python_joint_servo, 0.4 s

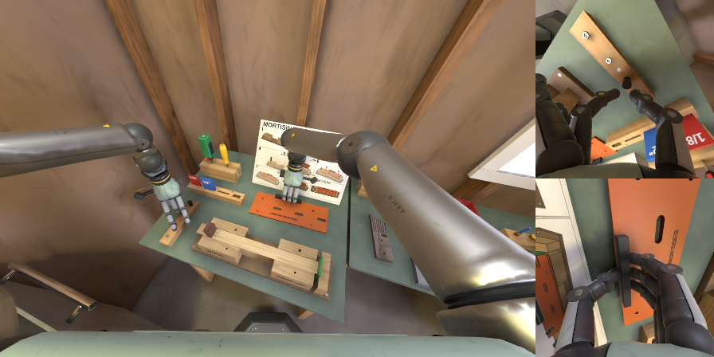R joints 90 -4 -140 40 -61 51 -24, 612 -92 876, -28 7 -96, -92 25 29, 9, tips 0 -14 144, 23 13 146, 0 12 146, -23 12 146. L joints 104 52 -123 95 -69 11 -21, 520 351 937, -6 -4 -100, 89 46 -7, 13, tips 0 16 145, 23 -102 129, 0 -15 146, -23 -96 134. Torso joints 796. Base. Camera 136 3 1522, 68 1 -74, 1 -100 0
right.servo_j([1.565, -0.071, -2.444, 0.697, -1.064, 0.891, -0.422])
right.gripper.move(0.009)
right.move_thumb(0.000, -0.014, 0.144)
right.move_index(0.023, 0.013, 0.146)
right.move_middle(0.000, 0.012, 0.146)
right.move_ring(-0.023, 0.012, 0.146)
left.servo_j([1.815, 0.904, -2.142, 1.658, -1.201, 0.184, -0.366])
left.gripper.move(0.013)
left.move_thumb(0.000, 0.016, 0.145)
left.move_index(0.023, -0.102, 0.129)
left.move_middle(0.000, -0.015, 0.146)
left.move_ring(-0.023, -0.096, 0.134)
torso.move(0.796)
base.move(0.000, 0.000, 0.000)

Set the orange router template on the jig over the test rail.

right.servo_j([1.574, -0.067, -2.441, 0.706, -1.069, 0.893, -0.425])
right.gripper.move(0.000)
right.move_thumb(0.000, 0.011, 0.131)
right.move_index(0.023, -0.002, 0.140)
right.move_middle(0.000, -0.002, 0.140)
right.move_ring(-0.023, -0.002, 0.140)
left.gripper.move(0.014)
left.move_index(0.023, -0.103, 0.129)
left.move_middle(0.000, -0.014, 0.146)
left.move_ring(-0.023, -0.101, 0.130)
